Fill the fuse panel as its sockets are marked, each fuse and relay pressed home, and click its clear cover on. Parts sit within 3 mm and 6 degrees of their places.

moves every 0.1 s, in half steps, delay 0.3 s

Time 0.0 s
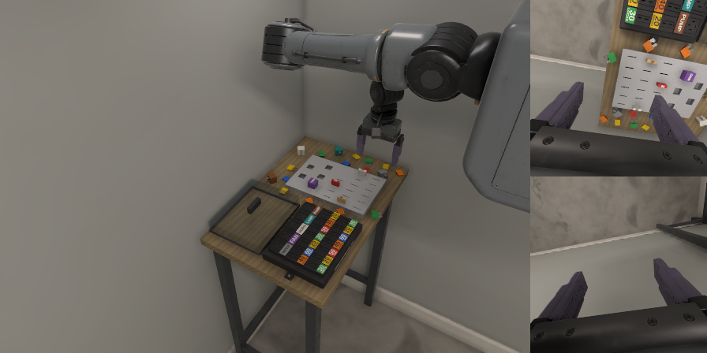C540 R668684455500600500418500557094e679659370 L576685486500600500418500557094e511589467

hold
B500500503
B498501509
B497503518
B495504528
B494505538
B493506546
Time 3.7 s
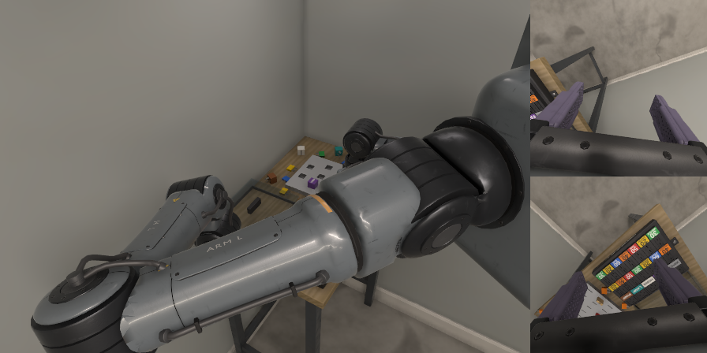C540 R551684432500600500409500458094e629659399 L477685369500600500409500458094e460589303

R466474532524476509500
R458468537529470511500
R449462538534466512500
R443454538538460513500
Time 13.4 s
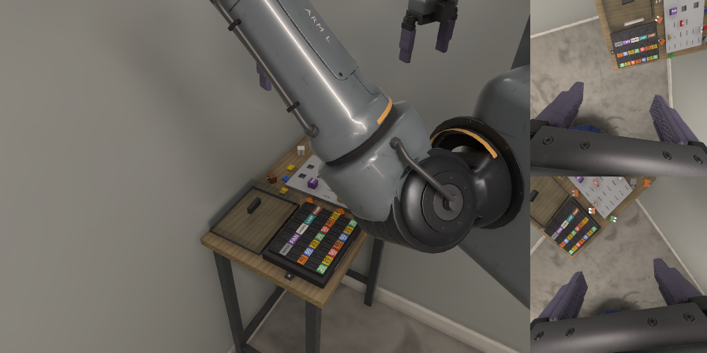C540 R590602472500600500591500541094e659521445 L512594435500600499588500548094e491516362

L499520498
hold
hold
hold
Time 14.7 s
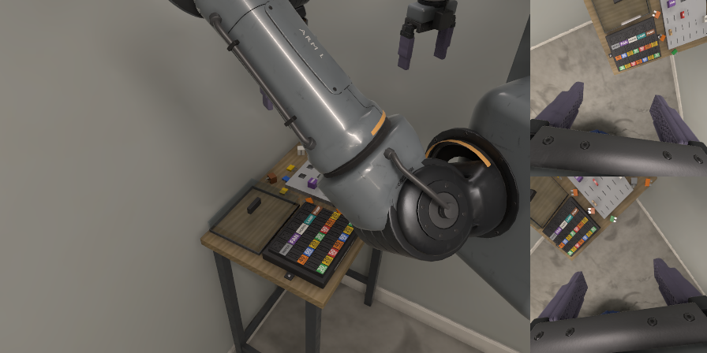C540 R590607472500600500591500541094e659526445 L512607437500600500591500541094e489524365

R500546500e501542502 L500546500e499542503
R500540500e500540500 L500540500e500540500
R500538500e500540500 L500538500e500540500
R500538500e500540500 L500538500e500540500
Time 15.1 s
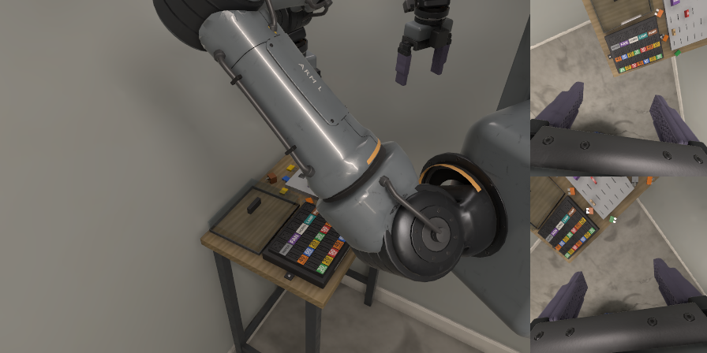C540 R590617472500600500591500541094e659535446 L512617437500600500591500541094e489533366

R500540500e500540500 L500540500e500540500
R500542500e500540500 L500542500e500540500
R500540500e500540500 L500540500e500540500
R500540500e500540500 L500540500e500540500
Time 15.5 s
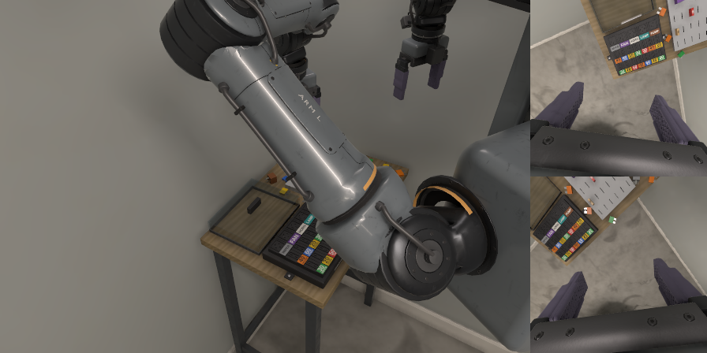C540 R590626472500600500591500541094e659544446 L512626437500600500591500541094e488542366

R500538500e500540500 L500540500e500540500
R500538500e499538498 L499538498e502538499
R500540500e500540500 L500540500e500540500
R500540500e500540500 L500540500e501540502
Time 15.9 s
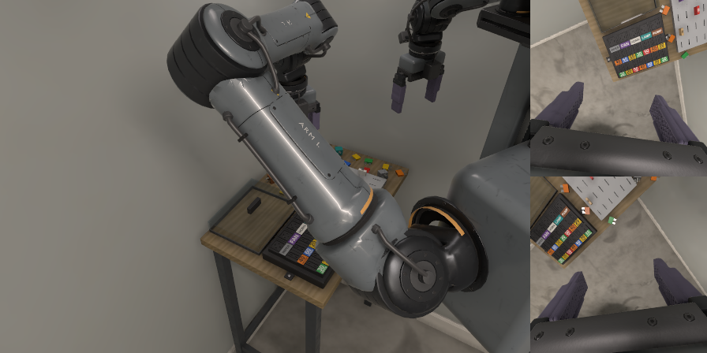C540 R590635472500600500591500541094e659553446 L512635437500600500591500541094e488551366

R500540500e500540500 L500540500e500540500
R500538500e500540500 L500538500e500540500
R500538500e500540500 L500538500e500540500
R500540500e500540500 L500540500e501540502
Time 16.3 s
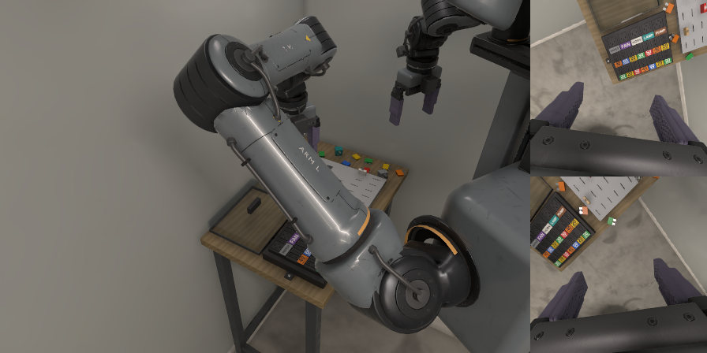C540 R590643472500600500591500541094e659562446 L512643437500600500591500541094e488560366

R500540500e500540500 L500540500e501540502
R500540500e500538500 L500540500e500540500
R500538500e499538498 L500538500e502538499
R499540498e500540500 L500540500e502540499
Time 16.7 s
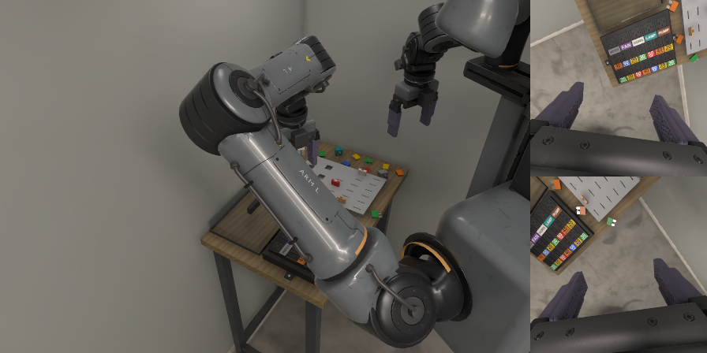C540 R590653472500600500591500541094e659571446 L512653437500600500591500541094e488569366

R500542500e500542500 L500542500e501542502
R500542500e500542500 L500542500e500542500
R500540500e500542500 L500540500e500542500
R500538500e500540500 L500538500e500540500
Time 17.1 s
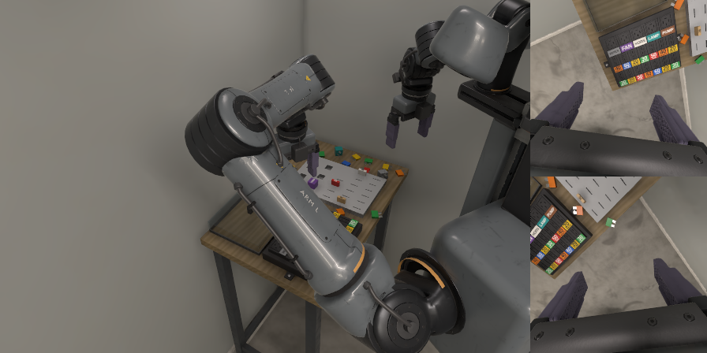C540 R589662472500600500591500541094e659580445 L512662437500600500591500541094e489578366

R500538500e500538500 L500538500e500540500
R500540500e500540500 L500540500e500540500
R500540500e500540500 L500542500e500540500
R500542500e500540500 L500542500e501540502
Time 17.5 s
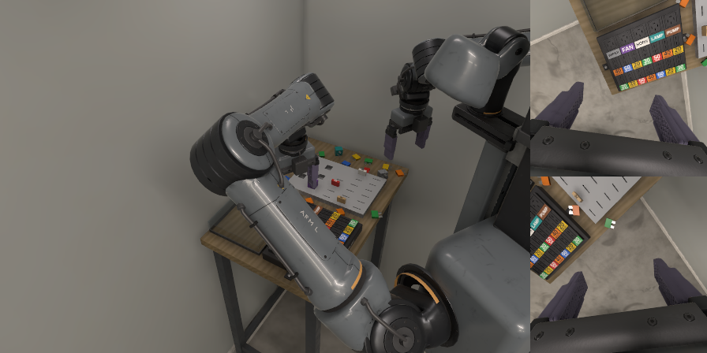C540 R590671472500600500591500541094e659589446 L512671437500600500591500541094e489587366

R500540500e500540500 L500540500e500540500
R500540500e500540500 L500538500e500540500
R500538500e500540500 L500538500e500540500
R500534500e499538498 L500534500e502538499
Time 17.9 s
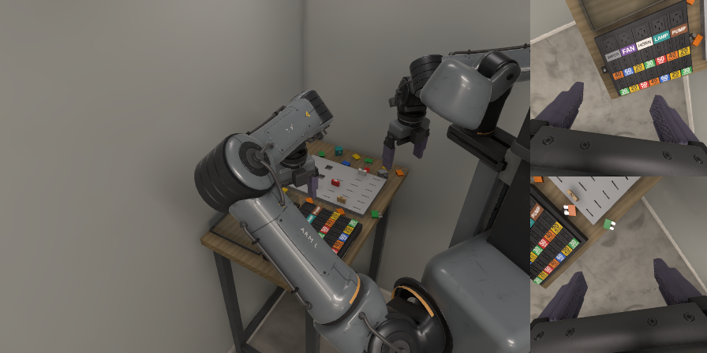C540 R589680472500600500591500541094e659598445 L512680437500600500591500541094e489596366

R500528500e501534496 L500528500e505534496
R500522500e501526496 L500522500e504526499
R500514500e499516498 L500514500e502516499
R500508500 L500508500
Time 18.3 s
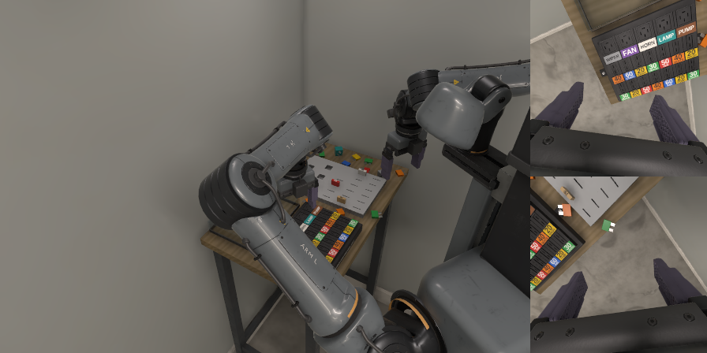C540 R590688472500600500591500541094e659607445 L512688437500600500591500541094e489605366

hold
L500502500
hold
hold
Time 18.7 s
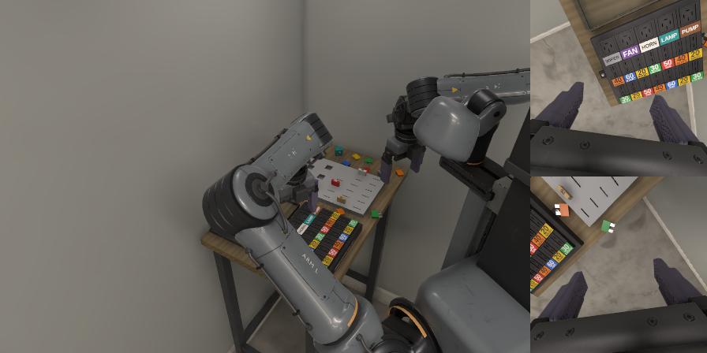C540 R590691472500600500591500541094e659611445 L512691437500600500591500541094e489609365

R497512503500490500460
R494528506500478500460
R489558512500454500460
R485590518500428500500
R480610523500412500500e468548538
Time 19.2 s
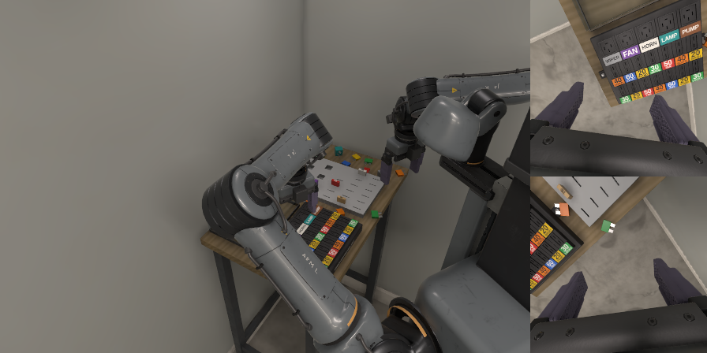C540 R589693472500600500590500544094e659611445 L512692437500600500591500541094e489609365

R478614524501408502460e469564546
R480602521501416502470e473564540
R485582518501432502500e477554531
R491550511500458500500e488538521
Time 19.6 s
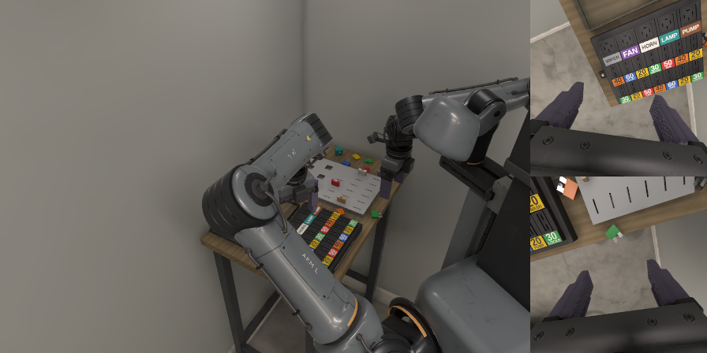C540 R586710476501600500558500582070e653618451 L512692437500600500591500541094e489609365

R496522506500482500500e497522511
Re502512506
hold
hold
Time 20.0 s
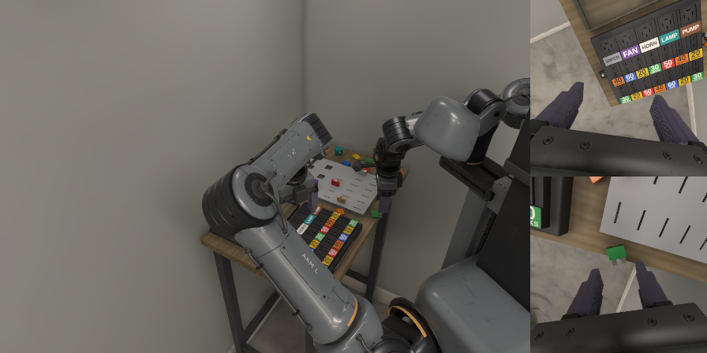C540 R583728480500600500511500599040e648630458 L512691437500600500591500541094e489609365

hold
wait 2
R499504498
R499510498
R501522497
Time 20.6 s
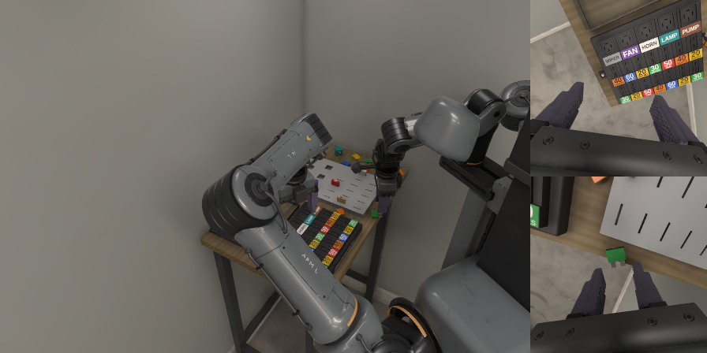C540 R583729480500600500509500600040e648631459 L512692437500600500591500541094e489609365

R502532499
R500534500
R500532500
R500524500
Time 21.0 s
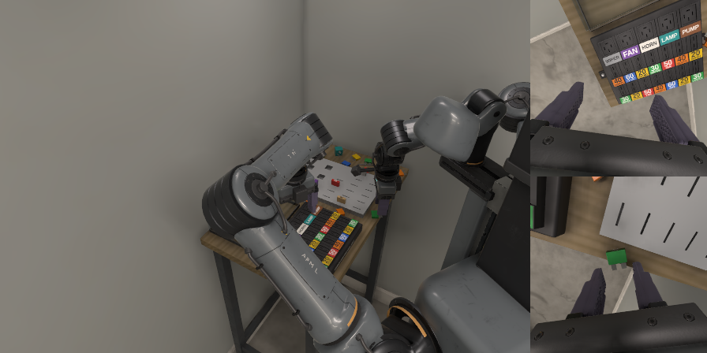C540 R583732480500600500509500600040e648632460 L512692437500600500591500541094e489609365

R500514500
R500506500
hold
R500500500500500500484
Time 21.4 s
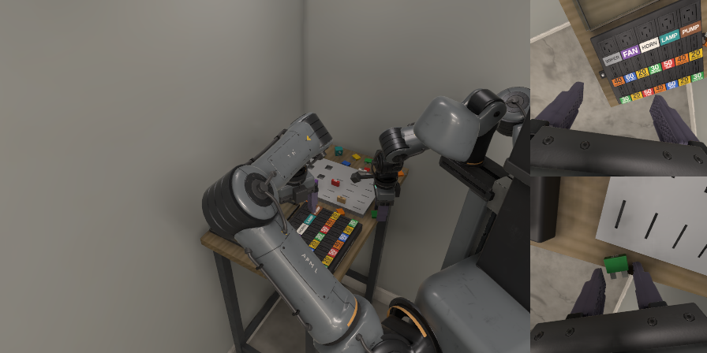C540 R583739480500600500509500600040e647636461 L512692437500600500591500541094e489609365

hold
hold
hold
hold
hold
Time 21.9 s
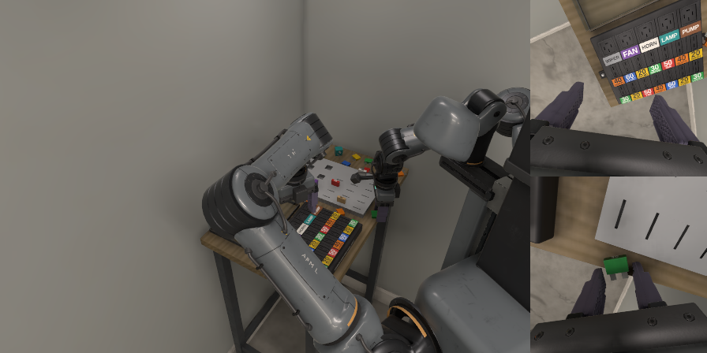C540 R583739480500600500509500600040e647637461 L512692437500600500591500541094e489609365

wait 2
R500484500 L506504506503496497460
R498464501501498502500 L518508515511492490460
R496446499499496503500 L539520534523486475460
R485438494493490504500 L561530551537478460500
R459444484484472516500e505478490 L576532563544472448460
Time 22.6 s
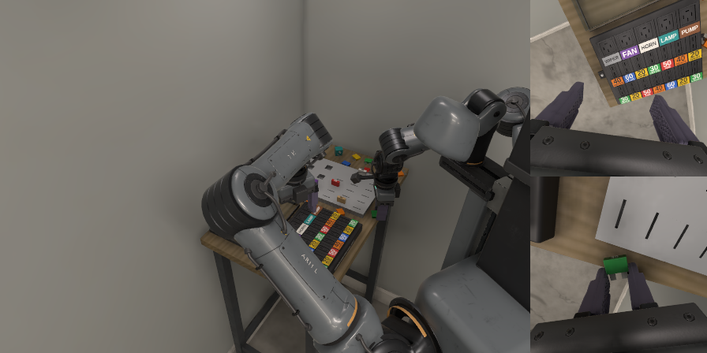C540 R583738480500600500509500600028e647636461 L513692437501600501591498543094e488610365

R432456474476452529500 L580532570545470439460
R411462466474438542500 L577528567541472438465e437602481
R399460464473432553500 L567522556534476444500
R399458464478434560500 L544512536525486462500
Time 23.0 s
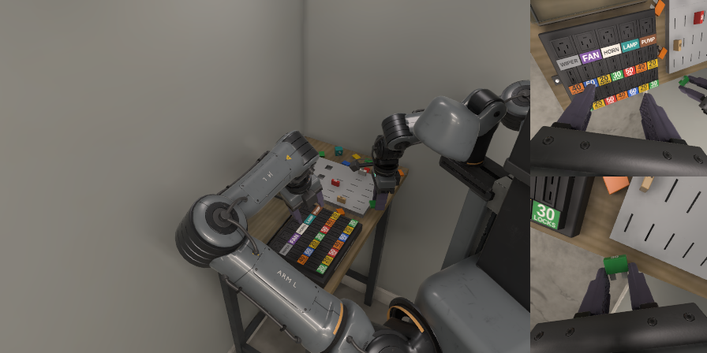C540 R578725478494600494497506600028e649630459 L525698448526593527578464551057e474624361

R406460466482440561500 L521506520514492479500
R432470474488456546500 L509500508
R457480485493474530500 L503500501
R479490492497490516500
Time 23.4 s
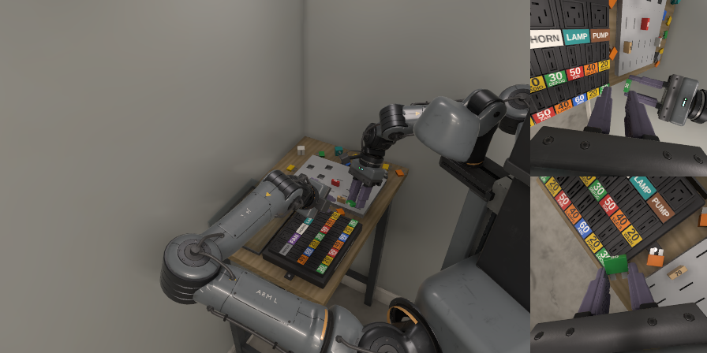C540 R557716471468589467447512584028e649635461 L539703459550568553548427548022e464642359

hold
hold
hold
hold
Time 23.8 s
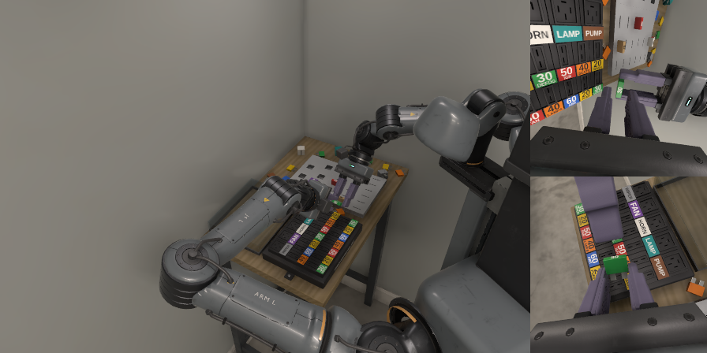C540 R547711467457577453427501569028e647640463 L540703460552565556544424547022e463644359

L506504504
L511510509
L516518518
L520522521
L518518517
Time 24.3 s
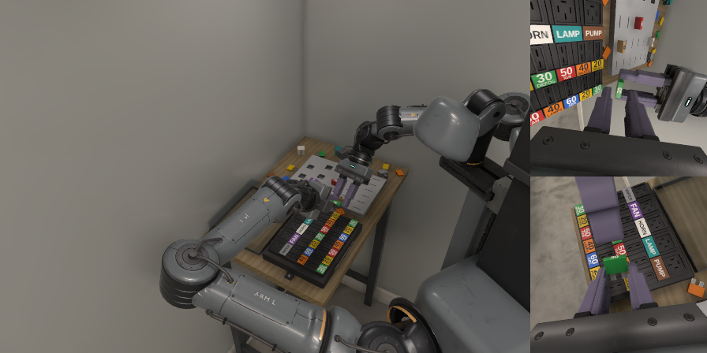C540 R547711467456577453427501569028e648641463 L541703460552565556544424547022e463644359

L512512511
L504506505
hold
hold
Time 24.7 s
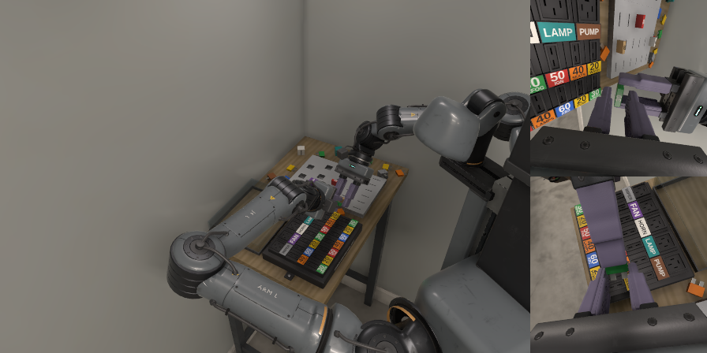C540 R547711467456577453427501569028e647641463 L544707464552565555544424547022e465646365

L502502499502500499478
hold
L500500500
hold
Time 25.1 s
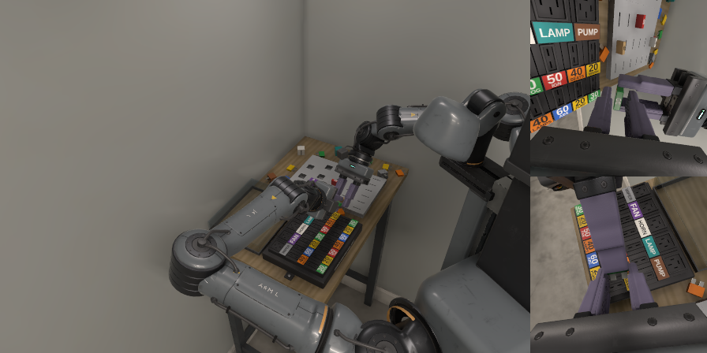C540 R547711467456577453428501569028e647641463 L545708465552565556544424547022e466646366

hold
hold
hold
hold
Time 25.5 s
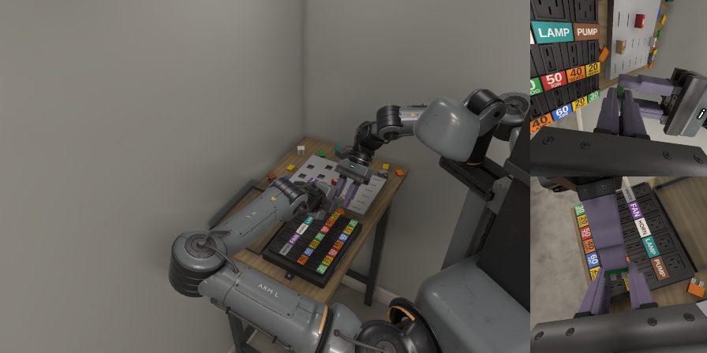C540 R547711467456577453428501569028e648641463 L545708465552564556544423547008e465646366

R500500500500500500511
hold
hold
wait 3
R503496501 L497496497
